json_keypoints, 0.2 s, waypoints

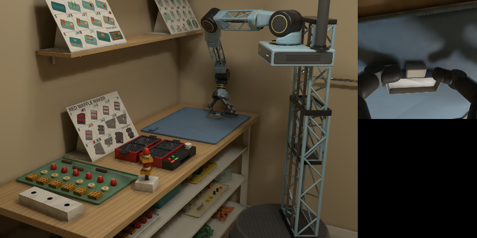R 346 -516 17, 12 34 -93, -79 60 12, 44, tips 0 -35 158, 30 123 159, 0 32 160, -30 125 157. Camera 612 2224 825, 0 -96 -29, -100 0 0
{"arm": {"points": [332.1, -557.2, 128.7, 371.3, -534.9, 13.0, 320.8, -496.8, 20.8], "thumb": [0.0, -34.9, 157.6], "index": [30.3, 122.9, 158.7], "middle": [0.0, 32.1, 160.5], "ring": [-30.3, 124.7, 156.9]}}

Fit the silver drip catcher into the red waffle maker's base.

{"arm": {"points": [331.9, -556.8, 129.0, 368.7, -533.0, 13.6, 323.0, -498.5, 20.6], "thumb": [0.0, -29.9, 157.6], "index": [30.3, 125.4, 156.2], "middle": [0.0, 28.1, 159.4], "ring": [-30.3, 124.5, 157.1]}}
